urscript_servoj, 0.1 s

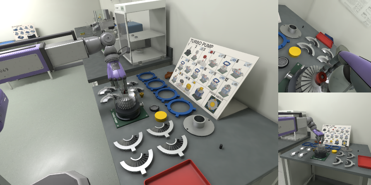R joints 8 91 126 -37 -95 96, 638 -192 150, 1 0 -100, -26 -96 0, 15, tips 6 33 120, 24 64 123, 5 61 121, -8 29 64, -17 31 57. Torso joints 689. Base. Camera 401 -760 516, 41 74 -54, 83 -54 -11
servoj([0.1347, 1.5906, 0.126, -0.6410, -1.6574, 1.6699])
rq_move(215)
set_thumb([0.006, 0.033, 0.120])
set_index([0.024, 0.064, 0.123])
set_middle([0.005, 0.061, 0.121])
set_ring([-0.008, 0.029, 0.064])
set_little([-0.017, 0.031, 0.057])
set_torso([0.689])
set_base([0.000, 0.000, 0.0000])

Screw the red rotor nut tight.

servoj([0.1387, 1.5894, 0.159, -0.6128, -1.8173, 1.8687])
rq_move(214)
set_thumb([0.006, 0.031, 0.121])
set_index([0.024, 0.062, 0.123])
set_middle([0.006, 0.064, 0.122])
set_ring([-0.007, 0.029, 0.064])
set_little([-0.017, 0.031, 0.058])
